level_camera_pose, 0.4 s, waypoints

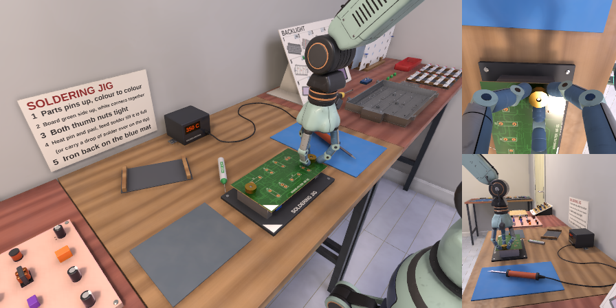R 196 388 562, 0 100 0, 28 0 -96, 24, tips 0 -20 147, 18 10 147, -17 10 147. Base. Camera 1269, -1 56 83, 100 2 0
R549597391500600500528500404024t500500500i500500500m500500500 B500500500

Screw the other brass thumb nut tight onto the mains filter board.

R549597390500600500518500402006t500506498i494497498m507496496
